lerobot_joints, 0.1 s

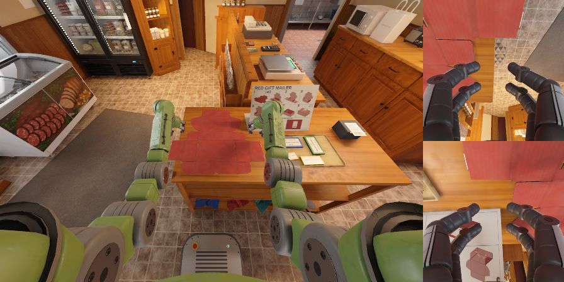R joints 9 23 47 31 31 -94 -70, 712 -279 952, 37 0 -93, 1 100 0, 40, tips 18 -28 147, 18 28 147, -18 28 147, -18 -28 147. L joints 2 30 25 53 33 -102 -61, 720 217 954, 37 -1 -93, 1 100 -1, 40, tips 18 28 147, 18 -28 147, -18 -28 147, -18 28 147. Torso joints 764. Base. Head 0 52. Camera 111 0 1604, 62 0 -79, 0 -100 0
{"right_j1.pos": 8.6, "right_j2.pos": 22.6, "right_j3.pos": 46.6, "right_j4.pos": 31.0, "right_j5.pos": 31.2, "right_j6.pos": -93.7, "right_j7.pos": -69.7, "right_grip.pos": 31, "right_thumb_x.pos": 18.4, "right_thumb_y.pos": -28.1, "right_thumb_z.pos": 146.7, "right_index_x.pos": 18.4, "right_index_y.pos": 27.6, "right_index_z.pos": 146.8, "right_middle_x.pos": -18.4, "right_middle_y.pos": 27.9, "right_middle_z.pos": 146.8, "right_ring_x.pos": -18.4, "right_ring_y.pos": -27.9, "right_ring_z.pos": 146.8, "left_j1.pos": 2.3, "left_j2.pos": 29.6, "left_j3.pos": 24.5, "left_j4.pos": 52.8, "left_j5.pos": 33.3, "left_j6.pos": -102.4, "left_j7.pos": -60.9, "left_grip.pos": 32, "left_thumb_x.pos": 18.4, "left_thumb_y.pos": 28.4, "left_thumb_z.pos": 146.9, "left_index_x.pos": 18.4, "left_index_y.pos": -28.0, "left_index_z.pos": 146.8, "left_middle_x.pos": -18.4, "left_middle_y.pos": -28.0, "left_middle_z.pos": 146.8, "left_ring_x.pos": -18.4, "left_ring_y.pos": 28.0, "left_ring_z.pos": 146.8, "t1.pos": 764.1, "forward.pos": 0.0, "left.pos": 0.0, "turn_left.pos": 0.0, "pan.pos": 0.0, "tilt.pos": 51.7}

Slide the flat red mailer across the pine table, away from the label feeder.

{"right_j1.pos": 8.5, "right_j2.pos": 24.2, "right_j3.pos": 43.5, "right_j4.pos": 30.0, "right_j5.pos": 30.0, "right_j6.pos": -90.9, "right_j7.pos": -70.9, "right_grip.pos": 31, "right_thumb_x.pos": 18.4, "right_thumb_y.pos": -28.3, "right_thumb_z.pos": 146.1, "right_index_x.pos": 18.4, "right_index_y.pos": 27.9, "right_index_z.pos": 147.0, "right_middle_x.pos": -18.4, "right_middle_y.pos": 28.2, "right_middle_z.pos": 147.0, "right_ring_x.pos": -18.4, "right_ring_y.pos": -28.1, "right_ring_z.pos": 147.0, "left_j1.pos": 2.3, "left_j2.pos": 30.3, "left_j3.pos": 22.4, "left_j4.pos": 51.6, "left_j5.pos": 31.7, "left_j6.pos": -98.9, "left_j7.pos": -62.5, "left_grip.pos": 32, "left_thumb_x.pos": 18.4, "left_thumb_y.pos": 28.4, "left_thumb_z.pos": 147.0, "left_index_x.pos": 18.4, "left_index_y.pos": -27.9, "left_index_z.pos": 146.2, "left_middle_x.pos": -18.4, "left_middle_y.pos": -27.9, "left_middle_z.pos": 146.2, "left_ring_x.pos": -18.4, "left_ring_y.pos": 27.8, "left_ring_z.pos": 146.2, "t1.pos": 764.1, "forward.pos": 0.0, "left.pos": 0.1, "turn_left.pos": 0.0, "pan.pos": 0.0, "tilt.pos": 51.7}
